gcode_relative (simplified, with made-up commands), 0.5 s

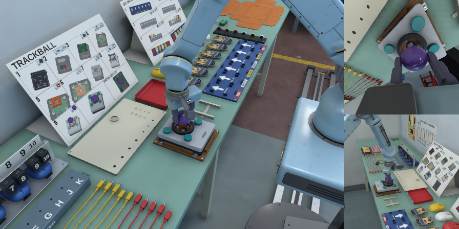R 505 142 94, 0 -1 -100, -50 -87 0, 49. Camera 218 753 680, 34 -68 -65, -90 -44 0

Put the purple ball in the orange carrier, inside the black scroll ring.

G91 G1 X-0.9 Y-0.2 Z-2.8 A0.1 B-0.2 C-0.1 S38.9
